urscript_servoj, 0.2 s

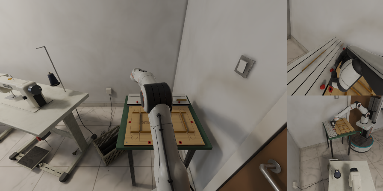R joints 11 41 69 -65 89 78, 701 -263 854, 0 0 -100, -23 -97 0, 10, tips 24 43 154, 25 86 156, 8 62 105, -14 57 94, -30 55 84. Torso joints 390. Base. Head -23 36. Camera 23 122 1473, 74 -32 -59, -39 -92 0
servoj([0.1938, 0.7181, 1.2073, -1.1339, 1.5587, 1.3603])
rq_move(237)
set_thumb([0.024, 0.043, 0.154])
set_index([0.025, 0.086, 0.156])
set_middle([0.008, 0.062, 0.105])
set_ring([-0.014, 0.057, 0.094])
set_little([-0.030, 0.055, 0.084])
set_torso([0.390])
set_base([0.000, 0.000, 0.0000])
set_head([-0.4001, 0.6273])

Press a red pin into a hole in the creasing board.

servoj([0.1921, 0.7257, 1.2222, -1.1283, 1.5322, 1.3791])
rq_move(243)
set_thumb([0.024, 0.045, 0.154])
set_index([0.025, 0.086, 0.157])
set_middle([0.009, 0.062, 0.105])
set_ring([-0.015, 0.057, 0.094])
set_little([-0.030, 0.055, 0.085])
set_base([0.000, 0.000, 0.0001])
